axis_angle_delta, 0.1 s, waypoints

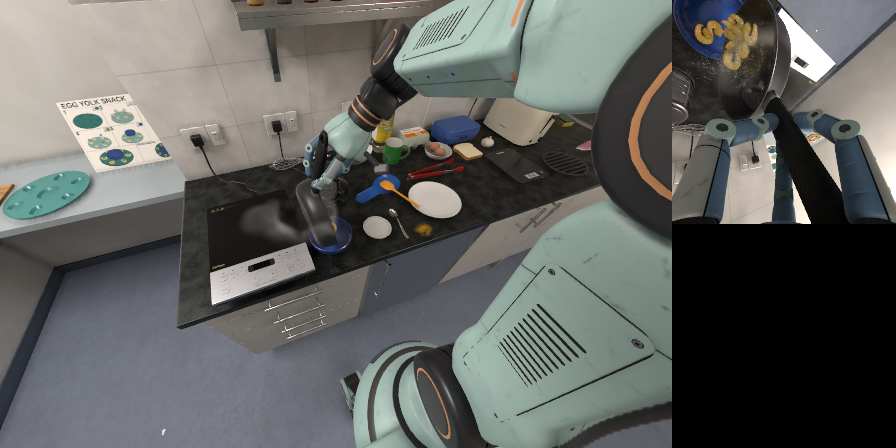R 418 88 322, 15 54 -83, -17 84 52, 20, tips 0 -15 144, 16 10 145, -17 9 146. Base. Head -20 52. Camera 41 184 646, 58 -21 -78, -34 -94 0

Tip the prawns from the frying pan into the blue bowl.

position: 0.0 -1.1 0.2; rotation: -0.98 -0.20 -0.01 1.5; gripper: 0.5; thumb: 0.0 1.1 -0.5; index: -2.6 -1.3 -1.8; middle: 2.6 -1.6 -2.0
base: 0.0 0.1 0.0
